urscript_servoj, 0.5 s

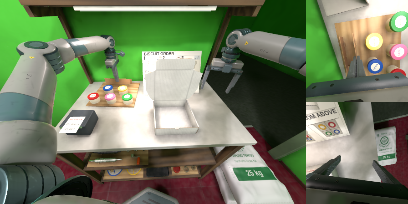R joints 106 22 -99 66 -76 93 -137, 737 -164 947, 0 0 -100, 0 -100 0, 128. L joints 109 47 -115 59 106 -87 -65, 717 509 898, 1 0 -100, -96 -28 0, 1. Torso joints 562. Base. Camera 136 28 1295, 71 23 -67, 31 -95 0
servoj([1.8418, 0.3889, -1.7247, 1.1563, -1.3248, 1.6257, -2.3856]) # right
rq_move(0) # right
servoj([1.8968, 0.8158, -1.9990, 1.0312, 1.8545, -1.5179, -1.1305]) # left
rq_move(252) # left
set_torso([0.562])
set_base([0.000, 0.000, 0.0000])

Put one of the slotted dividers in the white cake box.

servoj([1.8424, 0.3891, -1.7245, 1.1573, -1.3247, 1.6258, -2.3848]) # right
servoj([2.0268, 0.8652, -1.9834, 1.2314, 1.8538, -1.6093, -0.9717]) # left
rq_move(255) # left
set_base([0.000, 0.000, 0.0003])
